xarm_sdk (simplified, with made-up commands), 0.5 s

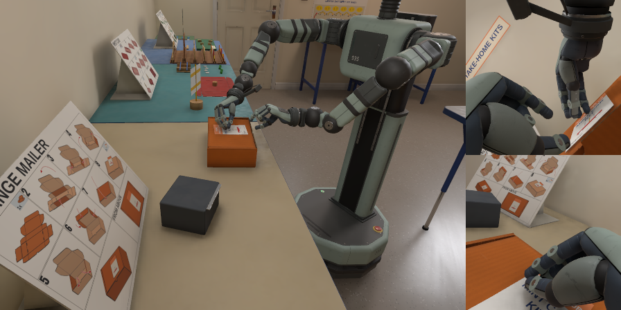R 699 -75 891, 26 62 -74, 96 -9 26, 0, tips 13 37 103, 19 44 106, 4 41 105, -10 38 100. L 615 -30 901, 71 -37 -60, -53 28 -80, 12, tips 13 -22 105, 13 -57 105, 5 -37 62, -8 -34 55. Base. Camera 1216 713 1318, -49 -71 -50, -84 55 4
right.set_servo_cartesian([699.2, -74.9, 890.8, 160.9, -38.2, 96.4])
right.set_gripper_position(0)
right.move_thumb(12.8, 36.7, 103.4)
right.move_index(19.1, 43.8, 105.6)
right.move_middle(3.9, 40.6, 105.1)
right.move_ring(-9.6, 38.2, 99.8)
left.set_servo_cartesian([615.1, -30.2, 900.9, -126.7, 0.0, -117.8])
left.set_gripper_position(131)
left.move_thumb(12.6, -21.7, 104.7)
left.move_index(13.0, -56.6, 105.3)
left.move_middle(5.5, -36.8, 62.3)
left.move_ring(-8.4, -33.6, 55.2)
base.move(0.0, 0.0, 0.0)

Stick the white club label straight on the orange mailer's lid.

right.set_servo_cartesian([717.8, -90.5, 885.8, 161.3, -38.0, 96.5])
right.move_thumb(12.5, 38.2, 102.7)
right.move_index(18.2, 41.3, 105.1)
right.move_middle(3.9, 40.5, 105.0)
right.move_ring(-10.1, 41.8, 102.3)
left.set_servo_cartesian([640.6, 2.5, 861.2, -124.9, 0.0, -119.3])
left.set_gripper_position(135)
left.move_thumb(12.4, -21.5, 104.7)
left.move_index(12.9, -56.8, 105.3)
left.move_middle(5.4, -36.8, 62.2)
left.move_ring(-8.4, -33.7, 54.7)
